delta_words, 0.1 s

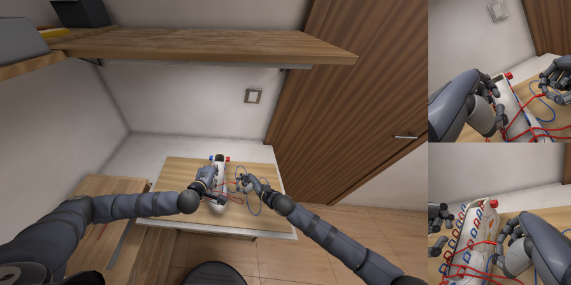R 102 613 343, -81 56 17, 19 -3 98, 0, tips 18 37 106, 20 52 108, 7 44 65, -10 42 58, -21 41 53. L 11 569 350, 33 87 36, -13 42 -90, 5, tips 17 -33 106, 18 -61 108, 6 -43 74, -10 -40 66, -22 -39 60. Base. Camera 1561, 0 70 71, 100 0 0

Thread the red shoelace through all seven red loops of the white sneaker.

R right 38 up 12 away 3 tipaway 4 cw 2 tipright 7t500503499i500497499m500500500r499501499l499500501 L left 13 up 10 away 1 tipright 1 open 1t500501500i500500500m500500500r500500500l500500499 B500500500
